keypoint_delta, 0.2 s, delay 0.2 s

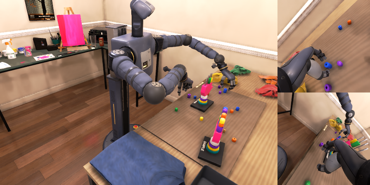R 294 564 971, 3 100 4, 65 -6 76, 52, tips 15 13 124, 24 80 125, 6 80 126, -10 40 66, -22 39 60. L 679 623 1142, 4 100 -4, -63 5 77, 39, tips 15 -19 124, 23 -73 126, 6 -73 125, -10 -40 66, -21 -39 59. Base. Camera 1458, 1 51 86, 100 -1 0

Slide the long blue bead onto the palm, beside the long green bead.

R500500500497501496503500503t500500500i500499500m500500500r500500500l500500499 L500513499516499482485502520t500486500i500512499m500512500r500500500l500500499
